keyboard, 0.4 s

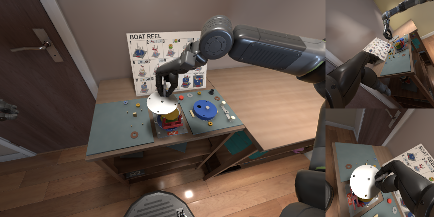R 20 288 323, -4 100 -8, -84 1 54, 0, tips 15 37 124, 25 55 126, 6 50 124, -10 43 56, -22 42 51. L -405 272 145, 40 86 31, -68 50 -53, 96, tips 15 12 123, 21 -106 124, 4 -106 125, -13 -107 122, -28 -104 102. Base. Head -13 40. Camera 458, 3 76 65, 100 -4 0

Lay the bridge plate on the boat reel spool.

R> d30 f13 w11 k1 e11 x1
